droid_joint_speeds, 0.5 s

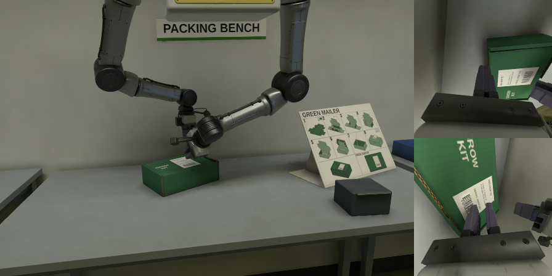R joints 13 11 -102 84 -43 -64 3, 195 85 926, 68 35 -65, 58 30 76, 14. L joints 30 23 -79 89 35 -75 -10, 357 76 948, 0 0 -100, -98 -20 0, 0. Torso joints 678. Base. Camera -887 179 1245, 96 -14 -24, -16 -99 -3

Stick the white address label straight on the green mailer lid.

[-0.02, -0.07, 0.01, -0.23, -0.07, 0.12, 0.12, 0.85, 0.00, 0.00, 0.00, 0.00, 0.00, 0.00, 0.00, 1.00, 0.000, 0.000, 0.000, 0.000]
